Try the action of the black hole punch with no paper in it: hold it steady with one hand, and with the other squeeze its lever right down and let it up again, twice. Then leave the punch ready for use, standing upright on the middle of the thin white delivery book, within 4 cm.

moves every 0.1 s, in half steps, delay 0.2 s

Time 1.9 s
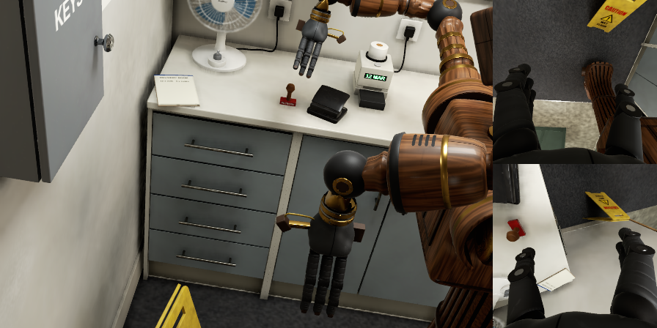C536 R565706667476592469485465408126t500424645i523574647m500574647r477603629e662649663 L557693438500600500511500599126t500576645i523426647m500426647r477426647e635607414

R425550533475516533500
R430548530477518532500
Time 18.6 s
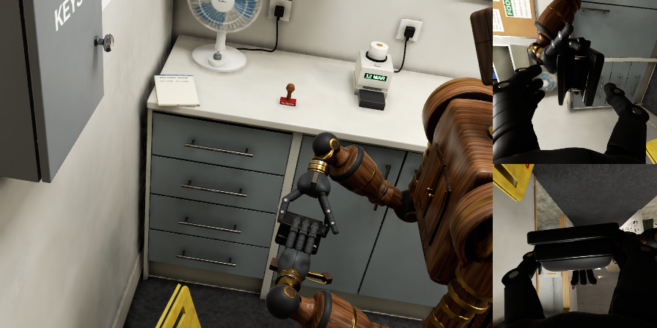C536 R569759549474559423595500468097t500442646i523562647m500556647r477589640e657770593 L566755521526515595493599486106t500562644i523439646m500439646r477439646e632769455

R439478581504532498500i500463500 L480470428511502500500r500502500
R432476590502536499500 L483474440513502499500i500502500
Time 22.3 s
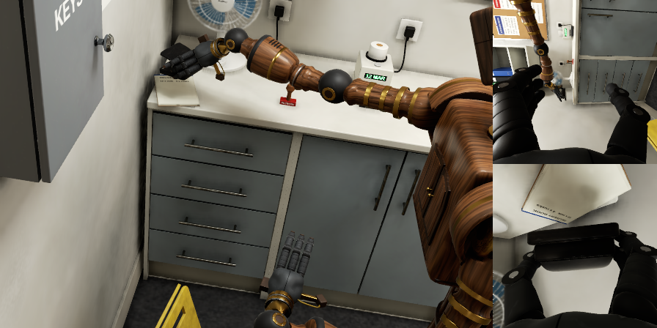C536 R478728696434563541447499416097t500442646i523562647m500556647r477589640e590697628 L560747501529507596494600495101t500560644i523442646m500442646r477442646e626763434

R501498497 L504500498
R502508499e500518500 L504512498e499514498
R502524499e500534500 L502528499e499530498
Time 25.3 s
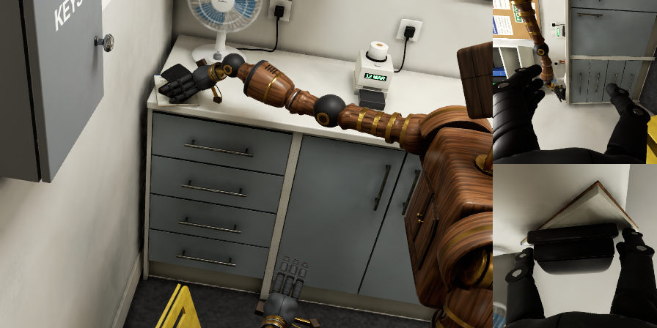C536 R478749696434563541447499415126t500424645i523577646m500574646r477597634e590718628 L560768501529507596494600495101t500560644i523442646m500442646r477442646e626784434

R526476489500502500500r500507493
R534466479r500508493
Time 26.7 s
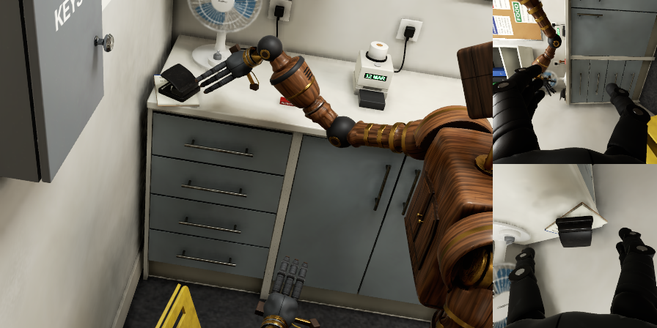C536 R505726679439568540447502415126t500424645i523574647m500574646r477603629e605740635 L560768501529507596494600495101t500560644i523442646m500442646r477442646e626784434

hold
R501500502
R501502502
hold
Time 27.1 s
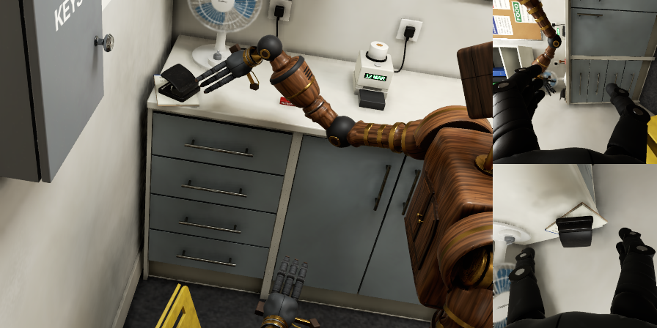C536 R505726679439568540447502415126t500424645i523574647m500574646r477603629e605740635 L560768501529507596494600495101t500560644i523442646m500442646r477442646e626784434

hold
hold
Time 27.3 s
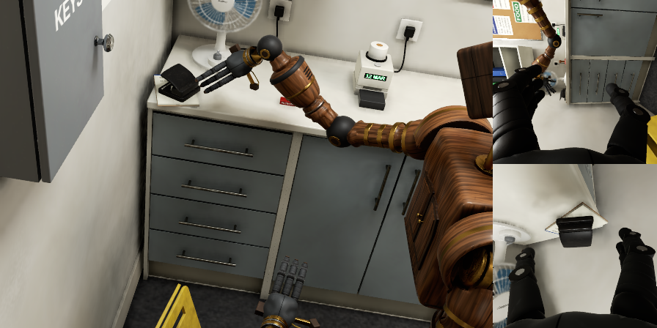C536 R505727679439568540447502415126t500424645i523574647m500574646r477603629e605740635 L560768501529507596494600495101t500560644i523442646m500442646r477442646e626784434

hold
hold
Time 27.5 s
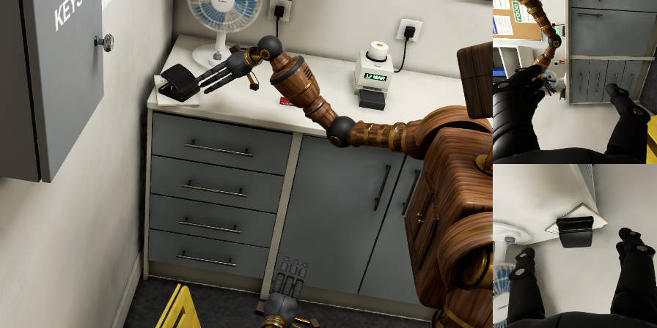C536 R505727679439568540447502415126t500424645i523574647m500574646r477603629e605740635 L560768501529507596494600495101t500560644i523442646m500442646r477442646e626784434

hold
hold
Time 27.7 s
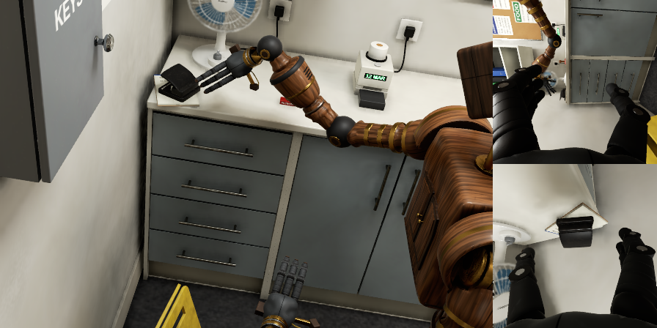C536 R505727679439568540447502415126t500424645i523574647m500574646r477603629e605740635 L560768501529507596494600495101t500560644i523442646m500442646r477442646e626784434

hold
hold
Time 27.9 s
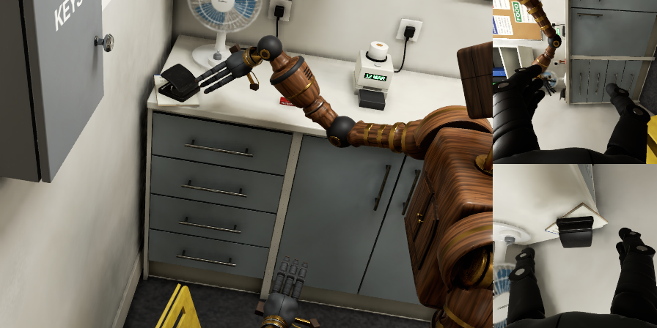C536 R505727679439568540447502415126t500424645i523574647m500574646r477603629e605740635 L560768501529507596494600495101t500560644i523442646m500442646r477442646e626784434

hold
hold
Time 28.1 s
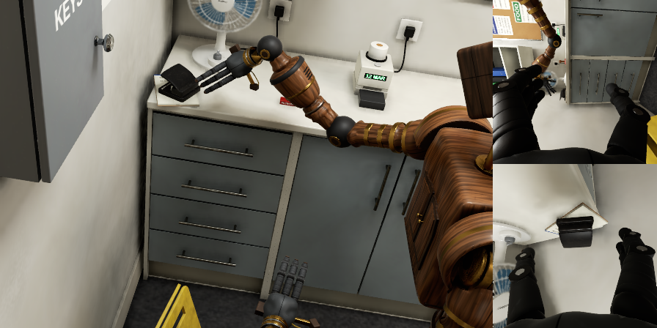C536 R505727679439568540447502415126t500424645i523574647m500574646r477603629e605740635 L560768501529507596494600495101t500560644i523442646m500442646r477442646e626784434

done
